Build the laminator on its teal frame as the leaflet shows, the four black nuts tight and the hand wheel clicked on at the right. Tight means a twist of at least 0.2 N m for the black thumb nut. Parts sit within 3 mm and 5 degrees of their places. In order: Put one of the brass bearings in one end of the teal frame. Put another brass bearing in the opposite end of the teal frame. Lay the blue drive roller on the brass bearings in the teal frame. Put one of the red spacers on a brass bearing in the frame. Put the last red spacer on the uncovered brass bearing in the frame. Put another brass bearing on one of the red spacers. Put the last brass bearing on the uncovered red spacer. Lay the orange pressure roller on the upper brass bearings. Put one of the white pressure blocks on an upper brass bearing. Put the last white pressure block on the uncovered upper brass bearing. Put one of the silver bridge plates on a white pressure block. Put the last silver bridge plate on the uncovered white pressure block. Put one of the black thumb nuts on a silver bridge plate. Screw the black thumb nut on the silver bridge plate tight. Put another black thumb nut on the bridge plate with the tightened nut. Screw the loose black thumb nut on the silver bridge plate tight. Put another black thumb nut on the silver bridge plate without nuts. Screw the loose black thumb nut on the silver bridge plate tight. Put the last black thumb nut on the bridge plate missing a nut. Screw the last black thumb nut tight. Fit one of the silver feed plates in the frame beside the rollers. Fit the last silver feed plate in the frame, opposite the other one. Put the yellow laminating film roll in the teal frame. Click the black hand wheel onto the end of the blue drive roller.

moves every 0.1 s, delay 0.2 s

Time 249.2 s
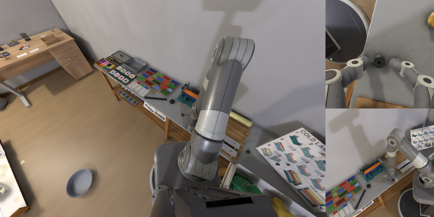C557 R563719346500600500541500591034t500470676i530624657m500527678r470624657e560551335

Rt500505500i500500499m500494500r500501500
Rt500504500i500501499m500496500
Rt500499500m500501500
Rt500503499i500499502m500494498r500499501
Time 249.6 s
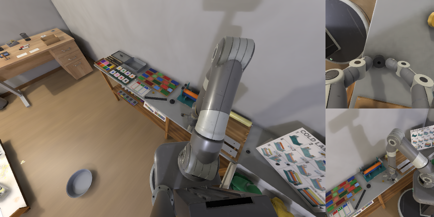C557 R563719346500600500541500591023t500475676i530624657m500521678r470625657e560551335

Rt500508497i500493506m500487495r500496503
Rt500511496m500483494r500492507
Ri500490508m500485494r500492506
R500498500t500511497i500494505r500492506
